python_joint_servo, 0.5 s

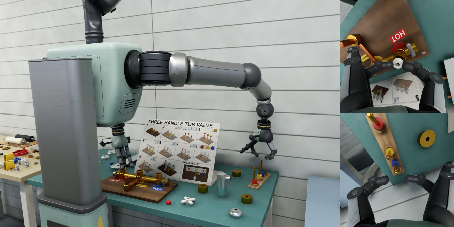R joints 83 49 -104 53 -68 10 29, 602 -491 100, 4 5 -100, 38 92 6, 34, tips 0 -27 129, 23 100 131, 0 25 130, -23 103 129. L joints 77 39 -109 127 -66 -18 46, 313 115 81, -10 -14 -98, 59 79 -17, 17, tips 0 20 129, 23 -89 140, 0 -16 131, -23 -87 141. Torso joints 824. Base. Camera -732 -697 545, 88 45 -17, 45 -89 -4
right.servo_j([1.441, 0.856, -1.823, 0.932, -1.192, 0.183, 0.512])
right.gripper.move(0.034)
right.move_thumb(0.000, -0.027, 0.129)
right.move_index(0.023, 0.100, 0.131)
right.move_middle(0.000, 0.025, 0.130)
right.move_ring(-0.023, 0.103, 0.129)
left.servo_j([1.346, 0.685, -1.898, 2.222, -1.147, -0.311, 0.808])
left.gripper.move(0.017)
left.move_thumb(0.000, 0.020, 0.129)
left.move_index(0.023, -0.089, 0.140)
left.move_middle(0.000, -0.016, 0.131)
left.move_ring(-0.023, -0.087, 0.141)
torso.move(0.824)
base.move(0.000, 0.000, 0.000)

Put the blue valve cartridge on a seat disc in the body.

right.servo_j([1.311, 0.767, -1.833, 0.768, -1.078, 0.224, 0.470])
right.gripper.move(0.033)
right.move_thumb(0.000, -0.026, 0.129)
right.move_index(0.023, 0.103, 0.129)
right.move_middle(0.000, 0.024, 0.130)
left.servo_j([1.324, 0.681, -1.906, 2.197, -1.130, -0.331, 0.783])
left.gripper.move(0.003)
left.move_thumb(0.000, 0.014, 0.126)
left.move_middle(0.000, -0.007, 0.126)
left.move_ring(-0.023, -0.089, 0.141)
